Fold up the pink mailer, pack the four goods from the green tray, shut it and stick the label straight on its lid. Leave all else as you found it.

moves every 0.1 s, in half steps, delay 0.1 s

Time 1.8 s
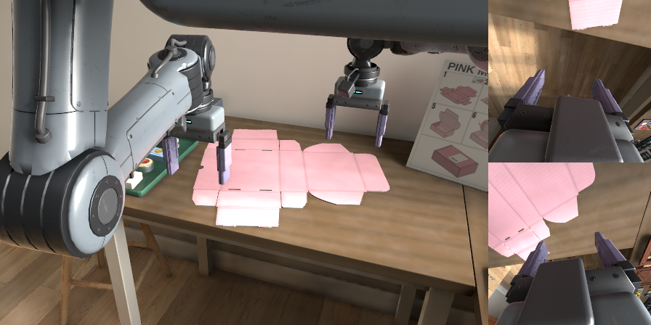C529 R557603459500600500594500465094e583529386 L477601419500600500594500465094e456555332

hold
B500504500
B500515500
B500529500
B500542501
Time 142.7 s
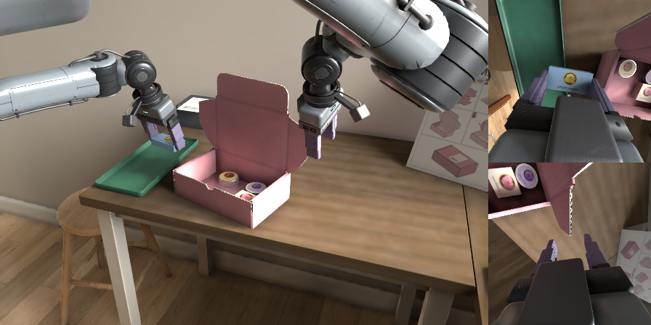C529 R539604454512593533557466575055e546530358 L451620494518595526582500442078e371568423

L598496419
L597508427
L584520435
L555546457
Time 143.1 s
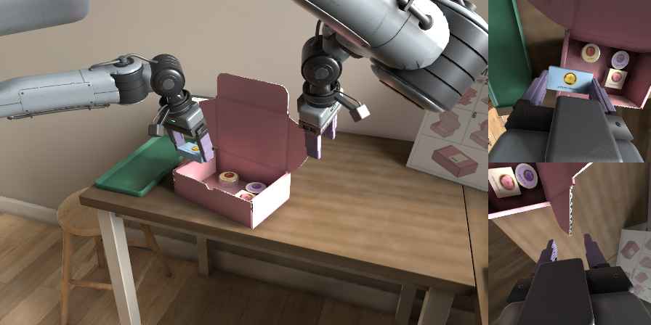C529 R539604455512593533557466575055e546530358 L471619476518595525580501440078e376567429

L526572481500502498500
L505580495e509496511
L500574498e507498509
L498554500e507500505
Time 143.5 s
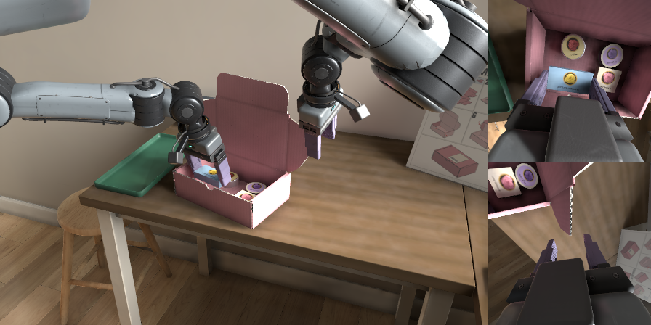C529 R539604454512593533557466575055e546530358 L478633470518595525579501439078e382566433

L500532500500500500511
L500514500
hold
hold
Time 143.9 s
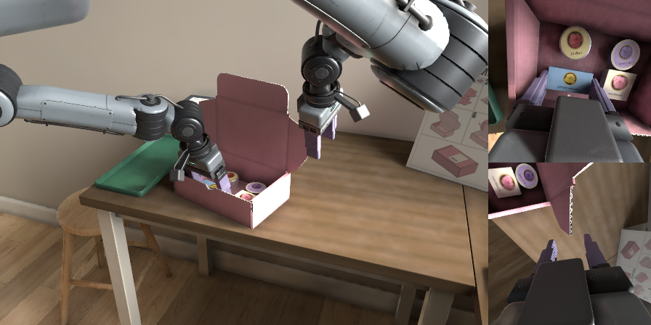C529 R539604455512593533557466575055e547530358 L478641470519595525579501439078e384566434

L498500500
hold
L500496500
L500480500
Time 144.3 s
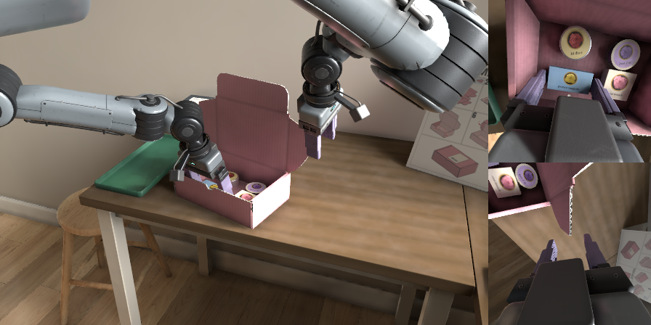C529 R539604455512593533557466575055e547530358 L478641470519595525579500439089e383566434

L500458500
L498430502500502500500
L495412505502506500500
L480420521506520503500
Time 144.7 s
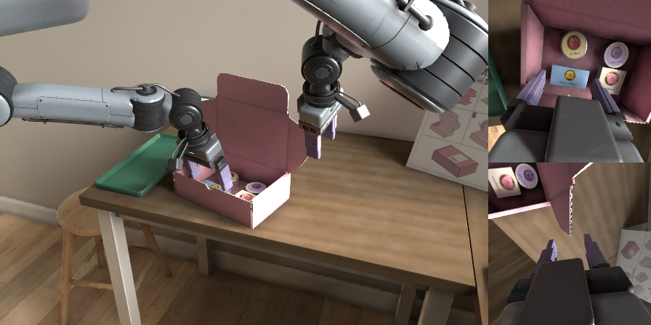C529 R539604454512593533557466575055e547530358 L478632470519595525579500439089e381566433

L464442535513536506500
L450460551521550507500
L445472558523560509500
L447476561524564511500
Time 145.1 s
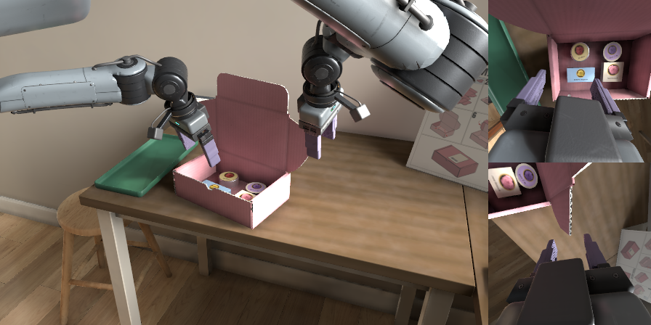C529 R539604454512593533557466575055e547530358 L471618477523593529561510421089e373566435

L460476564522566511464e468486530
L476474566518566514500e496488533
L490472566514566516500e525488537
L502474564512564519500
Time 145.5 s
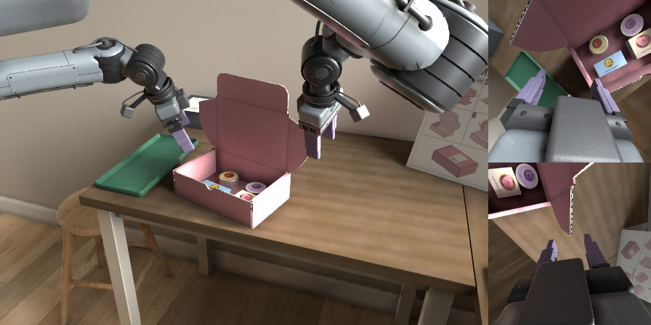C529 R539604455512593533557466575055e547530358 L462612491530590531514528405089e365563441

L508474565511564519500
L508474565509562519500
L507476558508556517500
L505482542508542513500
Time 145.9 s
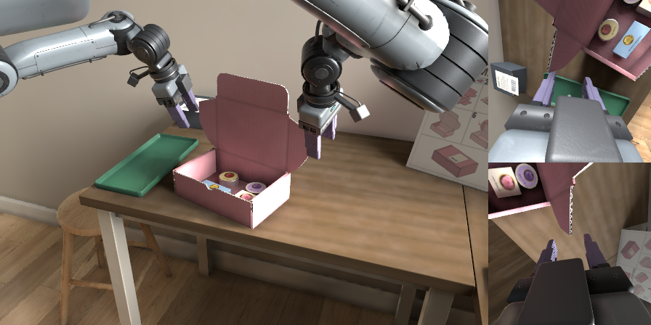C529 R539604455512593533557466575055e547530358 L463606505530592524463534413053e375558454

L503490524505526507500
L501496510501512504500
L499498504500502502500
hold
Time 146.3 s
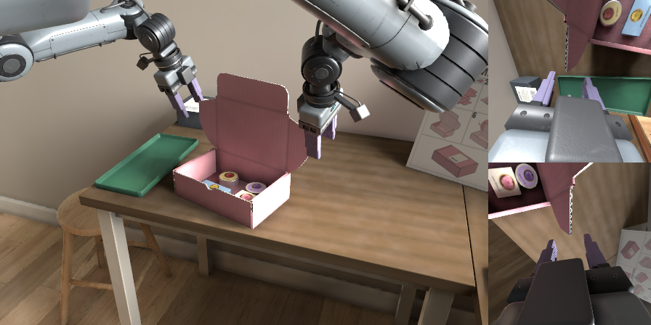C529 R539604455512593533557466575055e547530358 L464604512529593520443534425053e378553462

hold
R489500509 L513500490
R474500519 L526500481
R463502523 L530502470
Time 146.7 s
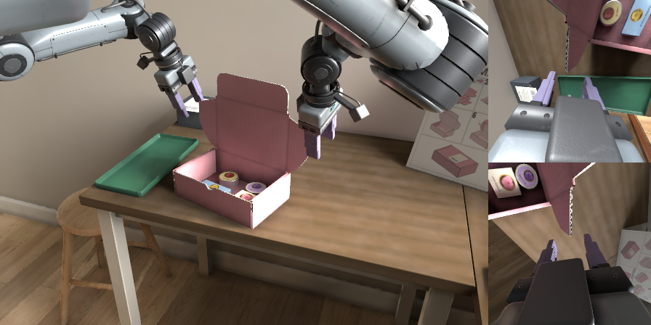C529 R538604455512593533557466575055e546530359 L465604511529593521443534425053e379553462

R456504518500500500497 L527506462500500500497
R457510497 L509512459
R465514478 L489514461
R474514473 L482514468
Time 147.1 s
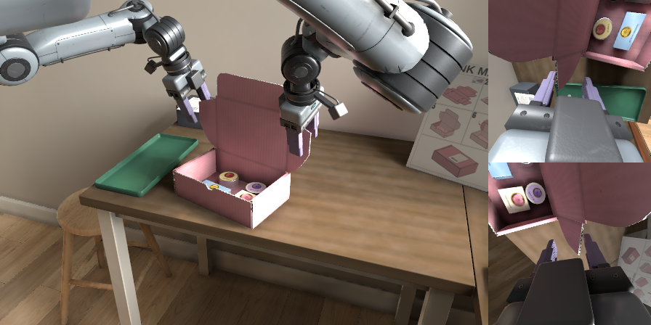C529 R530605458512593533557466575054e543533363 L470605504529593521443534425054e381555459

R483510480500500500497 L487510477
R493506491 L493506489500500500497
R498502498500500500497
L498502500500500500497
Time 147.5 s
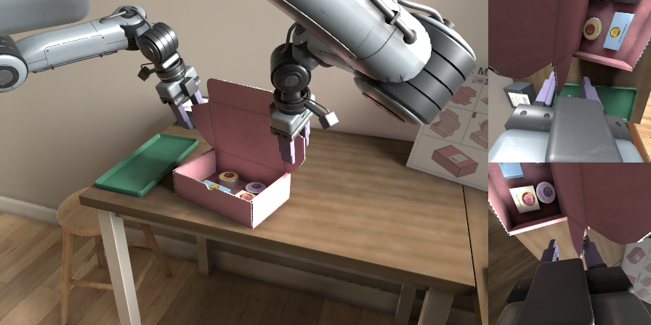C529 R526607454512593534557466575049e543535360 L467607498529593521443535425048e377557456

R500500500500500500497
L500500500500500500497
R500500498500500500497
L500500500500500500497
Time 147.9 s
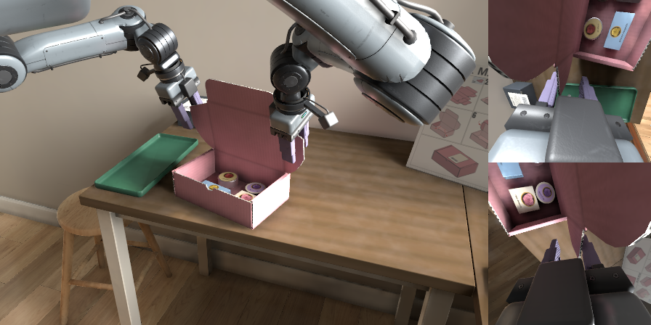C529 R526607454512593534557466575043e543535360 L467607498529593521443535425042e377557456

R500500500500500500497
L500500500500500500497
R500502500500498500497
L500500500500500500497
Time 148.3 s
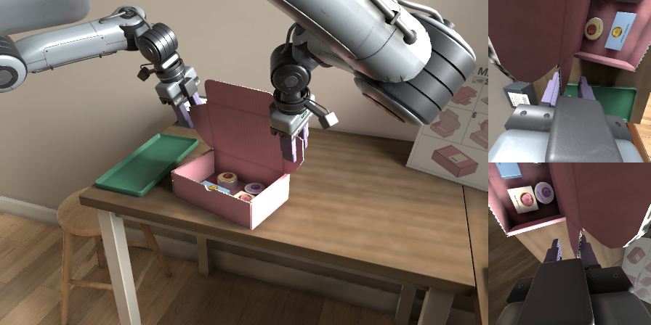C529 R526607454512593534557466575037e543535360 L467607499529593521443535425036e377557456

R500500498500500500497
L500500498500500500497
R500500500500500500497
L500502500500500500497
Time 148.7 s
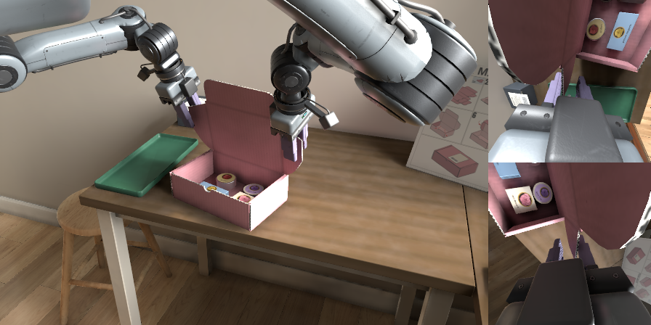C529 R526607454512593534557466575031e543534360 L467607499529593521443535425030e377557456

R498500500500500500497
L498500500500500500497
R498502500500500500497
R500502500 L500500500500500500497
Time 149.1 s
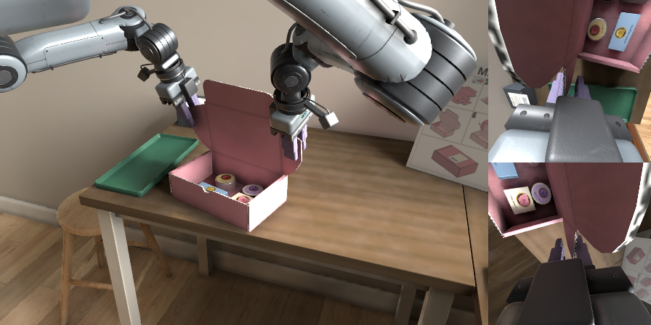C529 R526607454512593534557466575025e543534360 L467607499529593521443535425024e377557456

R500500498500500500497
L500500498500500500497
R500500500500500500497
L500500500500500500497
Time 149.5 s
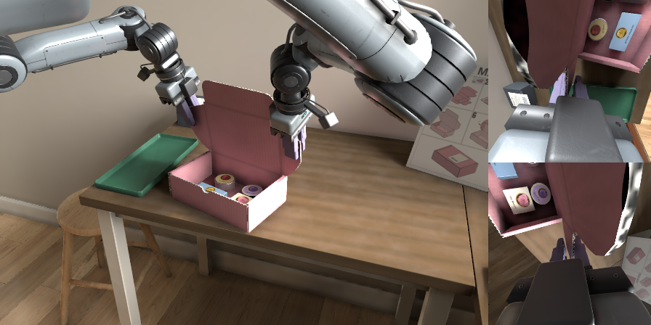C529 R526607454512593534557465575019e543535360 L467607499529593521443535425018e377557456

R500500500500500500497 L500500500
L500500500500500500497
R500500500500500500497
L500500500500500500497
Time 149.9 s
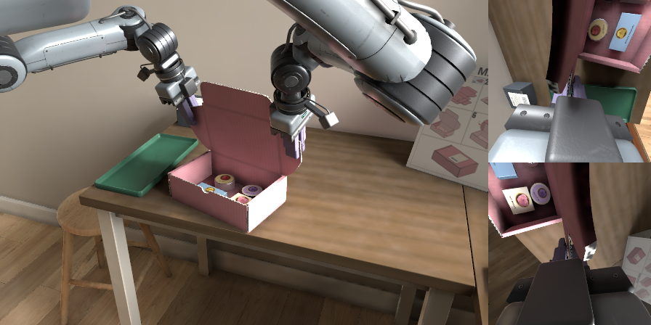C529 R526607454512593534557466575014e543534360 L467607498529593521443535425013e377557456

R500500500500500500497
L500500500500500500497
hold
hold
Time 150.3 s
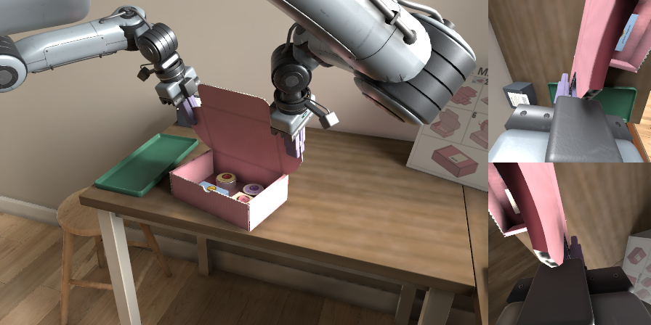C529 R526607454512594533557466575008e543534360 L467607498529593521443534425008e377557456

R500500500500500498497
hold
hold
R496504497504514503500 L498502496498486496500
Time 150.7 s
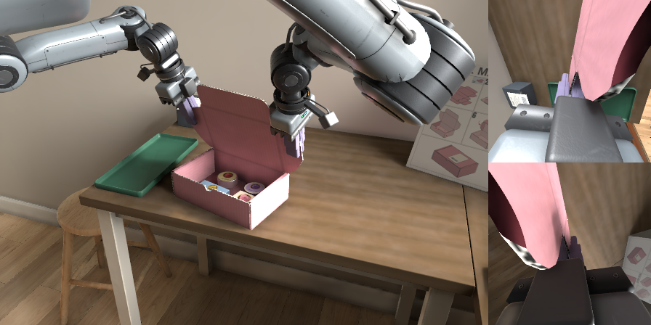C529 R526607454512594533557466575007e543534360 L467607498529593521443534425007e377557456

R491506493509530507500 L495504491495470491500
R484508488512546513500 L493508481490454485500
R480508488514560516500 L493508477488440481500
R476508489516566518500 L497508474487434479500
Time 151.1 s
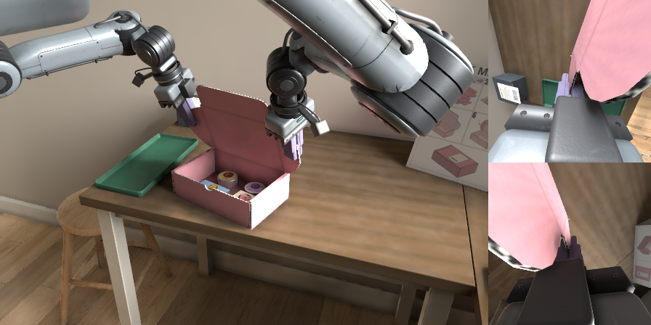C529 R524608452514593535573467559007e541538357 L466608497530593523462533414007e375559451

R475508491518566518500 L501508474487432477500
R473508495516566518500e473532481 L503506473485432478500
R472508500517566520500 L505506473485432478500
R472508504517566520500 L509506475487434477500
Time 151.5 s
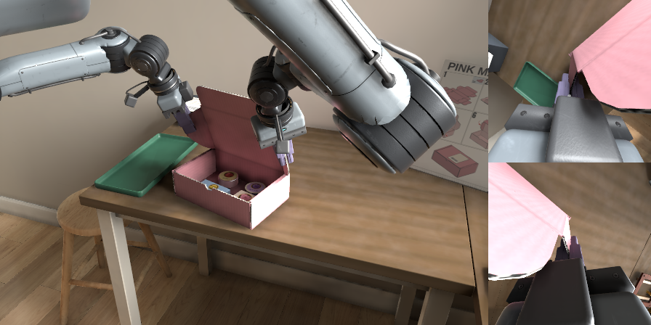C529 R520609450519591538594473518007e536545352 L465610492531591528508527404007e369564440

R471506506517568520500 L511506476487434477500
R473506508519568520500 L515502478485434478500
R475504509519564520500 L517502478485434478500
R477504511518558516500 L518504482489440477500
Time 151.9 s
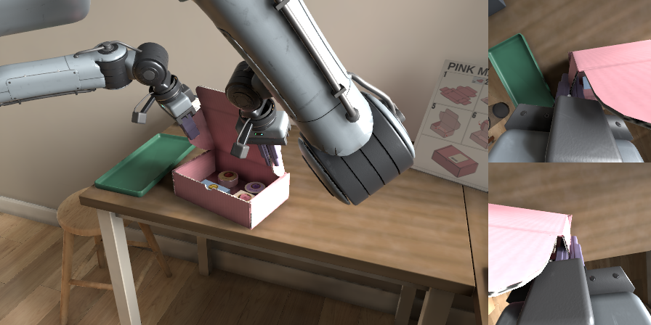C529 R514611451526589538591491460007e526553349 L467611486530589535562509422007e367565436

R477506511520550512500 L512504484495450478500
R480510505522530501500 L506508487505470479500
R485516496523512491500 L500512488514488480500
R489520491522502485500e573434531 L496516486520500483500
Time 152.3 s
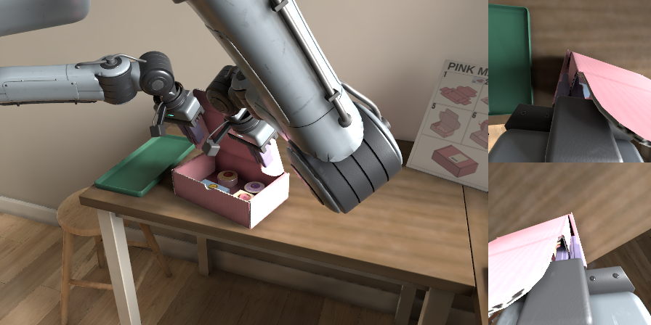C529 R509612453533585540571505430007e527553350 L470612483530585543587494450007e364563441

R493522489520496483500e554440545 L494518489523506487500
R494522489518492482500e536450558 L493518491523508487500
R497520490516492482500e516462564 L493518493523508489500e500484528
R497518490516494482500e501472566 L493516493521506491500e506490515
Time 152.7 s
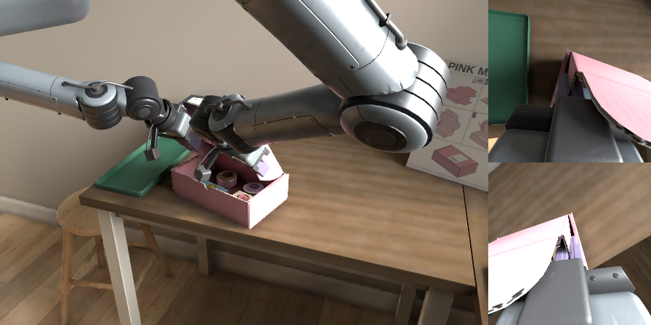C529 R508616451542574553572508432007e539540359 L468616481540573555585492448007e360557452

R499512494512494486500 L496512497515506494500
R499506496 L498506496508504497500
hold
R502502500500500498500
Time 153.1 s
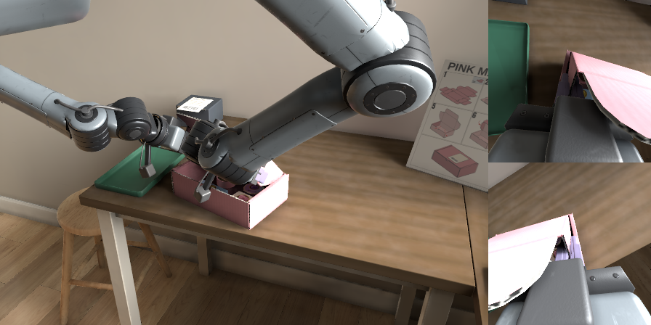C529 R507619449547565560576506435007e539536369 L467619480546564561583494444007e360556454

hold
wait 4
L502498498
hold
hold
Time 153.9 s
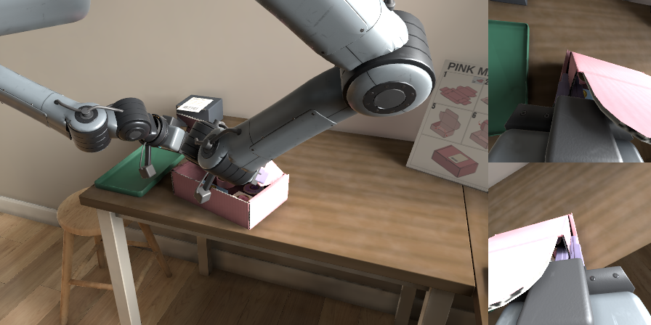C529 R508619449547565560576506435007e538536369 L467619480546564561583494444007e360556454

hold
R500500502500500500517
hold
hold
hold
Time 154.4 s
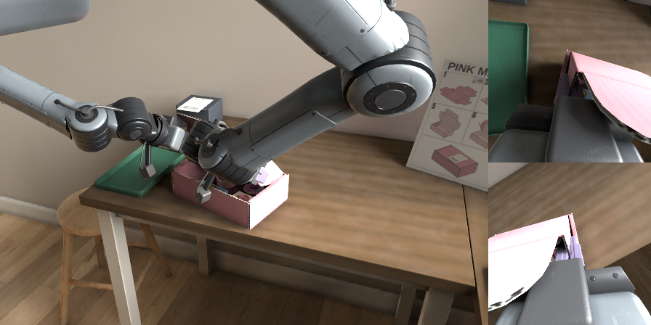C529 R508619449547565560576506435007e539536369 L467619480546564561583494444007e361556454

hold
hold
R493494495
R484480482
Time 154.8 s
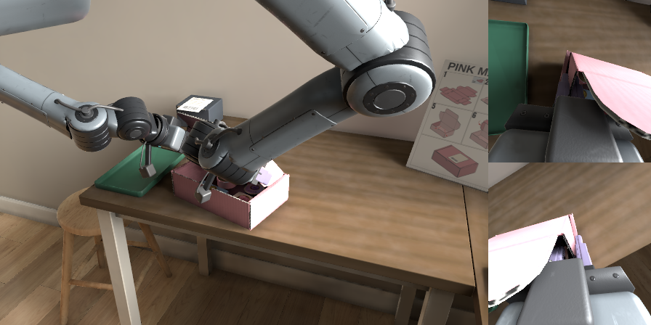C529 R508619449547565560576506435024e538536369 L467619479546565561583494444007e360556454

R476470469504498501522
R473472459510492503500e502466546
R474476453515488504500e490466562
R477480450517486506500e484498532
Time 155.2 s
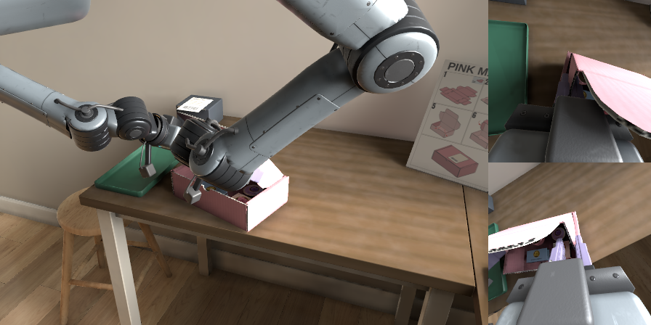C529 R502613442543562565578510439028e540530375 L467619479546565561583494444007e360556454

R477482450523478505500e496542454
R479482444531468502500e514554389
R480476456529460490500e522532388
R478468489518452471500e524504422
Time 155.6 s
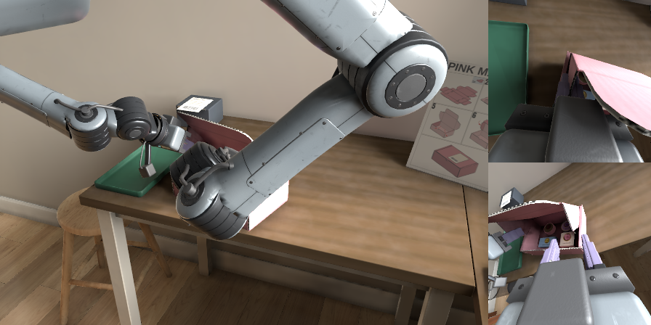C529 R497609430526550582588522458046e540535368 L467618480546564561583494444007e360556454

R476464517512446456500e525486444
R475464527510444450500e528478448
R475464527507446449500e529472446
R475462527505446449500e530468448
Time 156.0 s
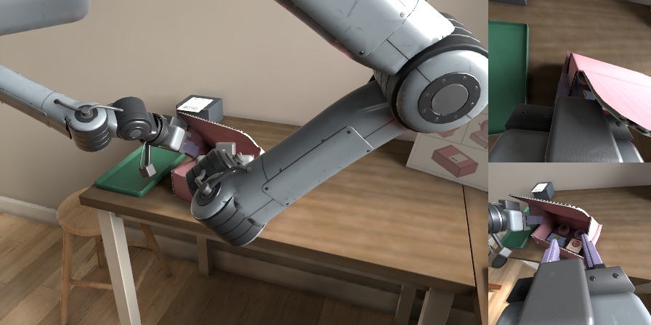C529 R492601434505538593600493498046e545533354 L467619479546564561583494444007e360556454

R475462527505444449500e528464450
R478462529505444447500e527460462
R477464527505444447500e526456483
R475464527505444449500e524452501
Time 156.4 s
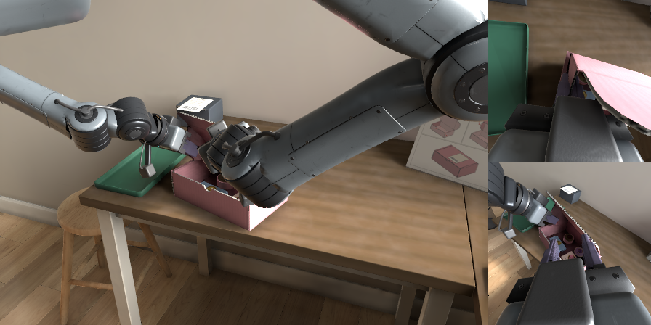C529 R486593440481537591582455535046e551526344 L467619479546564561583494444007e360556454

R476466531506450453500
R476478535505460463500
R475496540503472475500 L498502500
R478512545500486488500
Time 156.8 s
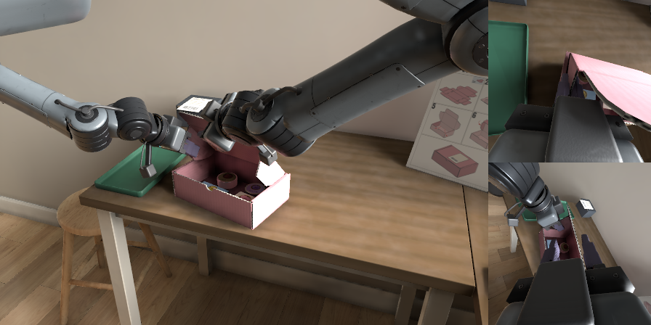C529 R481587447464542583548432555046e555517348 L467619479546564561583494444007e361556454

R479520543
R484520532
R491512521500500500460
R495504511500500500460
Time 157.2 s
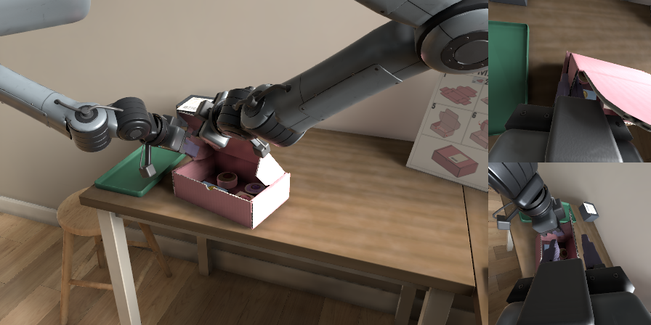C529 R477591456462543582544430557046e553519357 L467619480546564561583494444007e361556454

R498500502500500500460
R500500498
hold
R500500500500500500468
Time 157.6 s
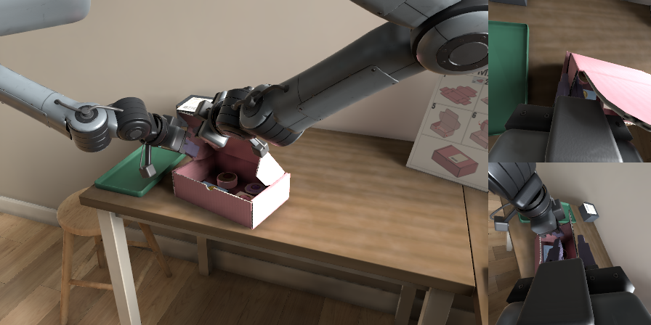C529 R477591456462543582544430557025e552520358 L467619480546564561583494444007e361556454

hold
hold
hold
hold
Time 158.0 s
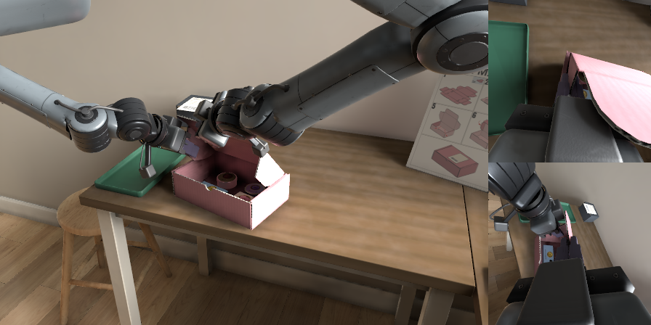C529 R477591456462543582544430557006e552520358 L467619479546564561583494444007e361556454

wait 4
L500500500500500500517
hold
hold
hold
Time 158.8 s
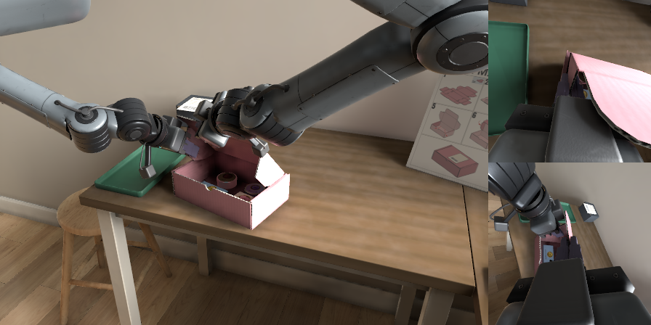C529 R477591456462543582544430557006e552520358 L467619480546564562583495444015e361556454

hold
hold
L495494493
L485480480
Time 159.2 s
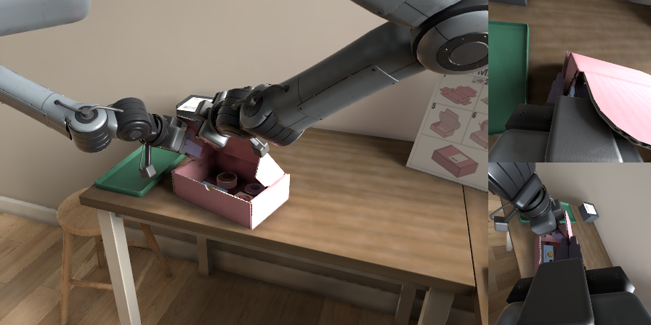C529 R477591456462543582544430557006e552520358 L467619479546564562583494444024e361556454

L468462474498504502497
L451446482499516504500
L443440497497526508500e411436544
R498502500 L445446515495534511500e404416551
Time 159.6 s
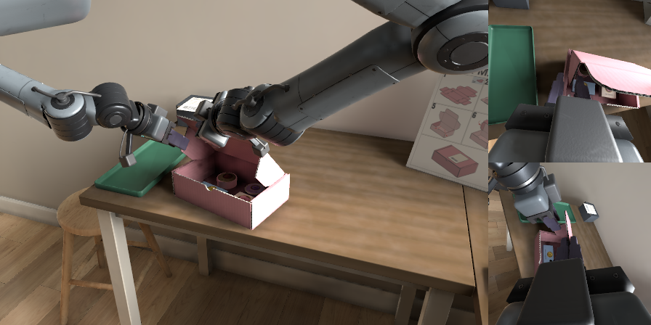C529 R477591456462543582544430557006e552520358 L459609475549566557578496438022e352552456

L453452524496538513497e410402552
L471466524496540515500e446412551
L501486522494542517497
L521498523492544519500
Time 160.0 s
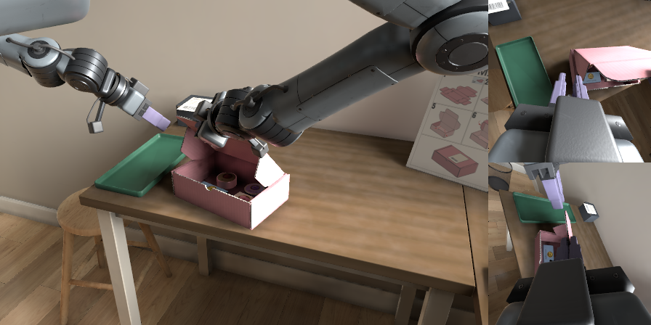C529 R476591456462543582544430557006e552520358 L451600479556573540558501418015e335534467

L538504527493548523497
L554510531493554527500
L567514532492558529497
L567514532492560529500
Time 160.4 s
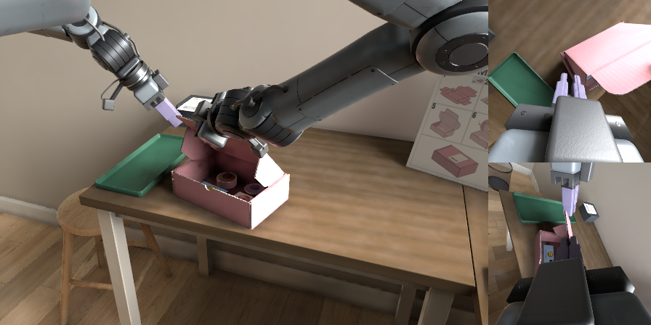C529 R476591456462543582544430557006e552520358 L461602485552584516522505403008e346530476

L567514522493556525497
L570518509495550521500
L574522492496542517500
L576524480495536511500
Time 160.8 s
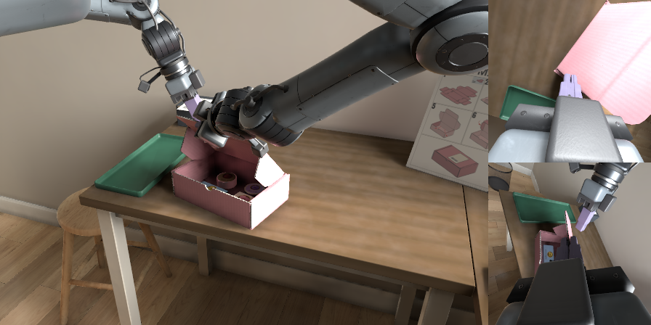C529 R476591456462543582544430557006e552520359 L476606489539592493481500402001e374529483

R502502498507500495500e497504504 L575528474495534509500
R500506498516500486500 L573528474497534508500
R498510496527500478500 L553526475497524506500
R498514496539502471500 L523528475499514504500
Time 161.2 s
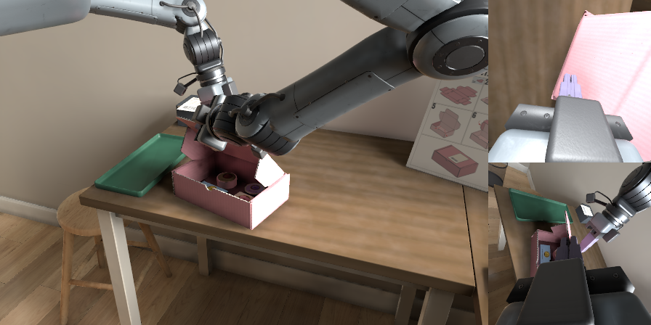C529 R476591456465538585538423551006e551521359 L493611483529594481456495410001e401527481

R496518497544502468500 L497526480500506502500
R496518497544500466500 L492518485500502500500
R498518498546500466500e453558510 L493510493
R500518502546502466500
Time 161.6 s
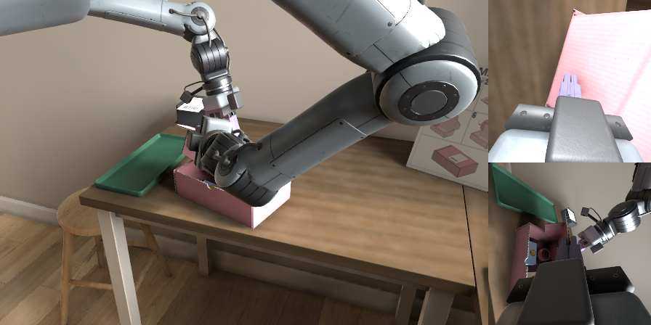C529 R475596455471518594517404524006e544533358 L493615480527594479452494412001e407528478

R502520504548502468500e439566500
R505520507548502468500e432568493
R505522507546502466500e425564500
R506520511544504466500e417562499
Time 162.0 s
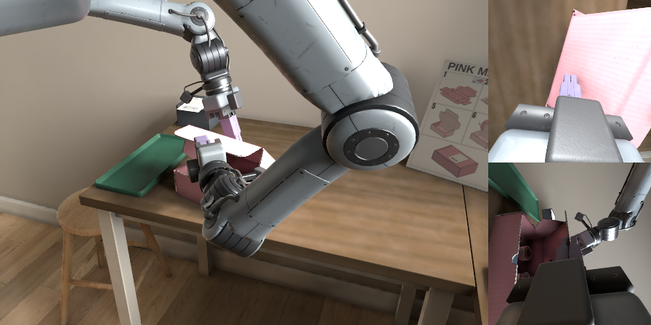C529 R475601454472492596492401490006e532547358 L493615480528594479453495412000e406528478

R506518513544504468500e407562496
R506518513542502468500e391558502
R506514511537502473500e386548511
R504510512528502480500e389534516
